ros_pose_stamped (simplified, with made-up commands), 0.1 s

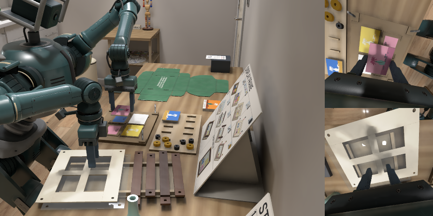R 327 -287 72, 0 0 -100, -18 98 0, 41. L 320 39 91, 1 0 -100, -100 0 -1, 63. Base. Camera 660 -1060 588, -16 90 -40, 99 17 0
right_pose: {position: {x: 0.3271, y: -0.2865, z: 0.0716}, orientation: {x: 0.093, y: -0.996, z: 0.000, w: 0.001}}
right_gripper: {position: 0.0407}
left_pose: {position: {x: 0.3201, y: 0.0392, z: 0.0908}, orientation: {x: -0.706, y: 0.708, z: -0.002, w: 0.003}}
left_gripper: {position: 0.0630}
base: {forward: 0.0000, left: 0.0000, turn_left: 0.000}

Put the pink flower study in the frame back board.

right_pose: {position: {x: 0.3274, y: -0.2868, z: 0.0718}, orientation: {x: 0.093, y: -0.996, z: 0.000, w: 0.000}}
left_pose: {position: {x: 0.2912, y: 0.0381, z: 0.0728}, orientation: {x: -0.706, y: 0.708, z: -0.001, w: 0.001}}
left_gripper: {position: 0.0510}
base: {forward: -0.0001, left: -0.0001, turn_left: 0.000}
